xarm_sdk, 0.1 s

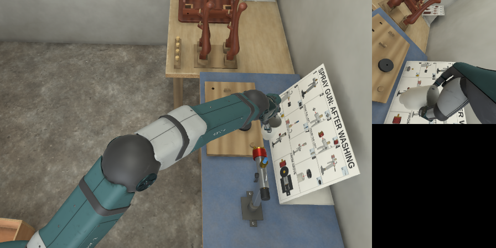R 610 -492 1049, -5 -37 -93, 95 -29 6, 31, tips 15 14 125, 15 75 125, 6 44 63. Base. Camera 38 -293 1831, 55 7 -83, 16 -99 2
arm.set_servo_cartesian([610.3, -492.3, 1049.1, 176.3, 21.4, 71.5])
arm.set_gripper_position(271)
arm.move_thumb(15.4, 14.0, 124.6)
arm.move_index(15.0, 74.7, 125.4)
arm.move_middle(6.4, 44.4, 62.8)
base.move(0.0, 0.0, 0.0)

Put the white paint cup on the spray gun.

arm.set_servo_cartesian([572.7, -500.8, 1105.0, 175.4, 21.9, 68.7])
arm.set_gripper_position(136)
arm.move_thumb(15.2, 25.7, 123.5)
arm.move_index(16.2, 63.1, 123.5)
arm.move_middle(6.4, 44.4, 62.7)
